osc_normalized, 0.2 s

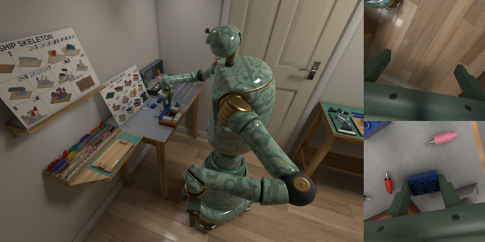R 458 -354 29, 1 0 -100, -52 -85 0, 47. L 216 469 84, 0 0 -100, 0 100 0, 110. Base. Camera 227 824 792, 8 -79 -61, -100 -10 0

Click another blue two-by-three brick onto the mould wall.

[-0.018, 0.014, 0.214, -0.001, 0.001, 0.042, 0.33, 0.000, 0.000, 0.000, 0.000, 0.000, 0.000, -1.00, 0.000, 0.000, 0.000]
